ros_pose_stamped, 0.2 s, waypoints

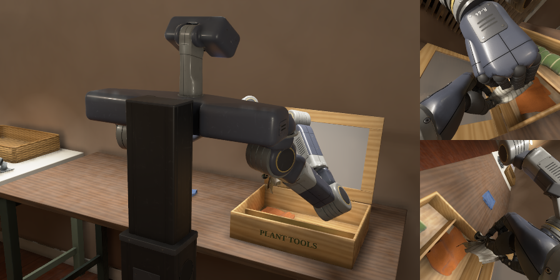R 507 -60 1044, 36 0 -93, 0 100 0, 0, tips 11 39 124, 18 55 126, 7 45 63, -10 43 56, -22 42 51. L 590 -59 1046, 17 0 -99, 0 100 0, 0, tips 16 -40 124, 16 -57 126, 7 -45 63, -10 -43 56, -22 -42 51. Base. Camera -944 -557 1538, 86 44 -25, 46 -89 2
right_pose: {position: {x: 0.5072, y: -0.0597, z: 1.0443}, orientation: {x: -0.003, y: 0.983, z: -0.001, w: 0.181}}
right_gripper: {position: 0.0000}
right_thumb: {thumb_x: 0.0114, thumb_y: 0.0389, thumb_z: 0.1243}
right_index: {index_x: 0.0184, index_y: 0.0549, index_z: 0.1258}
right_middle: {middle_x: 0.0066, middle_y: 0.0451, middle_z: 0.0626}
right_ring: {ring_x: -0.0098, ring_y: 0.0427, ring_z: 0.0558}
right_little: {little_x: -0.0220, little_y: 0.0418, little_z: 0.0507}
left_pose: {position: {x: 0.5902, y: -0.0592, z: 1.0461}, orientation: {x: 0.001, y: 0.996, z: 0.000, w: 0.086}}
left_gripper: {position: 0.0000}
left_thumb: {thumb_x: 0.0161, thumb_y: -0.0399, thumb_z: 0.1245}
left_index: {index_x: 0.0162, index_y: -0.0569, index_z: 0.1257}
left_middle: {middle_x: 0.0066, middle_y: -0.0451, middle_z: 0.0630}
left_ring: {ring_x: -0.0105, ring_y: -0.0426, ring_z: 0.0556}
left_little: {little_x: -0.0221, little_y: -0.0417, little_z: 0.0507}
base: {forward: 0.0000, left: 0.0000, turn_left: 0.000}

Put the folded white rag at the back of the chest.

right_pose: {position: {x: 0.5071, y: -0.0592, z: 1.0443}, orientation: {x: -0.003, y: 0.983, z: -0.001, w: 0.181}}
right_thumb: {thumb_x: 0.0170, thumb_y: 0.0581, thumb_z: 0.1171}
right_index: {index_x: 0.0198, index_y: 0.0368, index_z: 0.1177}
right_middle: {middle_x: 0.0066, middle_y: 0.0449, middle_z: 0.0626}
right_ring: {ring_x: -0.0102, ring_y: 0.0422, ring_z: 0.0562}
right_little: {little_x: -0.0216, little_y: 0.0418, little_z: 0.0510}
left_pose: {position: {x: 0.5903, y: -0.0587, z: 1.0461}, orientation: {x: 0.001, y: 0.996, z: -0.001, w: 0.086}}
left_thumb: {thumb_x: 0.0172, thumb_y: -0.0571, thumb_z: 0.1179}
left_index: {index_x: 0.0191, index_y: -0.0391, index_z: 0.1188}
left_ring: {ring_x: -0.0107, ring_y: -0.0428, ring_z: 0.0552}
left_little: {little_x: -0.0217, little_y: -0.0417, little_z: 0.0508}
base: {forward: -0.0034, left: -0.0531, turn_left: 0.000}
